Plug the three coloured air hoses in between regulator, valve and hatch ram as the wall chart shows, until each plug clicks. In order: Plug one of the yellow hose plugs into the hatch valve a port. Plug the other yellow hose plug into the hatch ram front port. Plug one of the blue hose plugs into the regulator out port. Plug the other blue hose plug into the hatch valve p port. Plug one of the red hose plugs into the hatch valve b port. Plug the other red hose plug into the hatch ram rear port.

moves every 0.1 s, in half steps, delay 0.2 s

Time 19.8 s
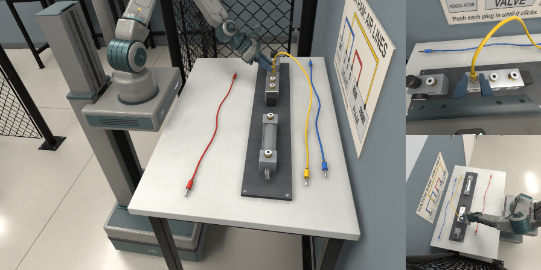C541 R555652521572568484480498402025e460546557

R449432473486484522505
R454428458485482524500
R462430443484480527504
R470436430482480529500
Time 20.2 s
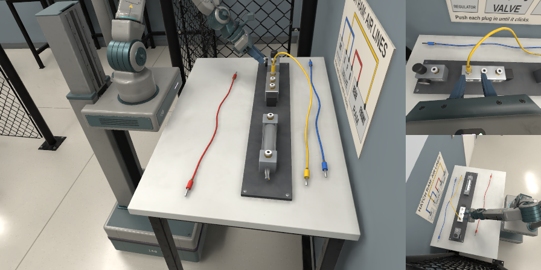C541 R544638517564575485491488401033e446527536

R482440422482480527500
R494450413484480527500
R504462410484480527503
R515478406482480527500
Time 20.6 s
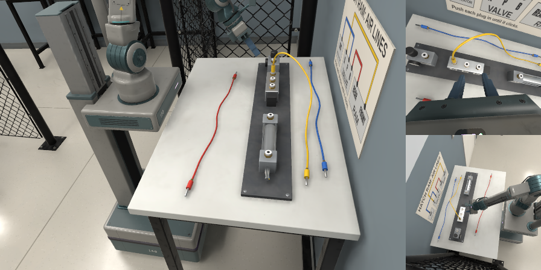C541 R539626505552584484507478403037e440519513

R523486406482478527500
R529494404482478527500
R531498403482478527500
R533500403482478527500
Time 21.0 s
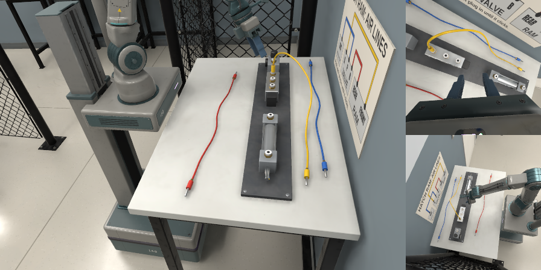C541 R541620485538591481526470408040e445519506

R533498403483480525500
R531498403483480525500
R530498401481480525500
R533500403482480527500e576540487
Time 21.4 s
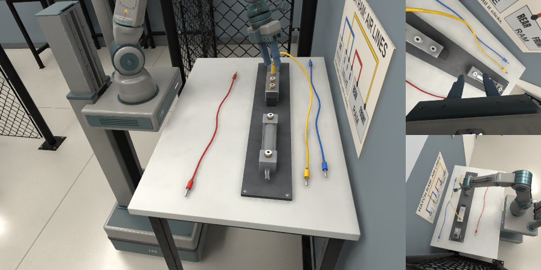C541 R547620464523594474547467418040e459524505

R533500403482480527500
R532502405481478525500
R530508406481478525500
R526520409481480525500
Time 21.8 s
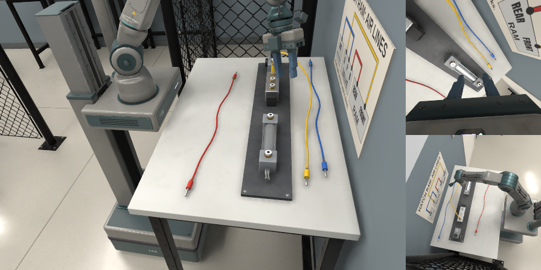C541 R554620444508593465565469431040e475532501

R526532413481480525500
R520548422481480525500
R515564432482480527500
R513578443484480527500
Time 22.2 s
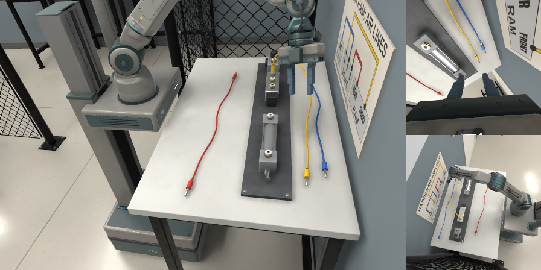C541 R559624424497589454580475446040e489544494

R509586453483478525500
R505590458481478525500
R504590463483480525500e547578508
R504582467485484520500e540574506
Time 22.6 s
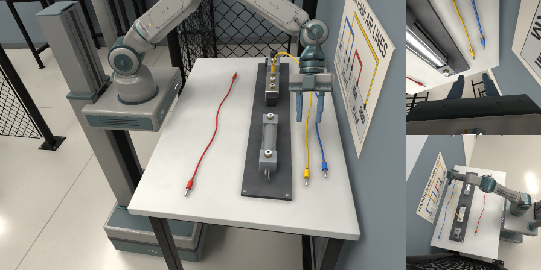C541 R562643410487580441592488463040e503562490

R501568472488488515500
R500546481491490511500
R501530489
R501514496
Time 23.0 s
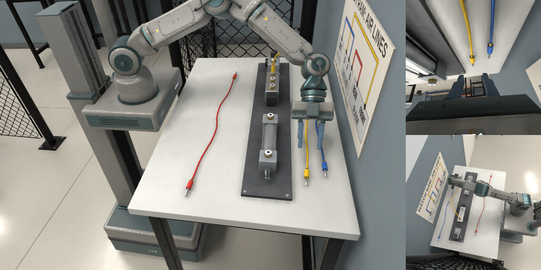C541 R562659403483572433597499474040e510575490

R501504497
hold
hold
R498508494500500500496
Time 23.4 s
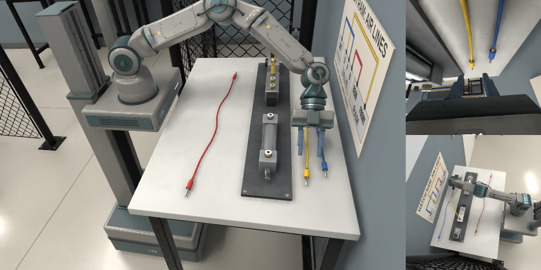C541 R562662402483571432597500476040e510577490

R496516489500502500490
R494532481500504500500
R494544475500504500500
R494546475500504500500
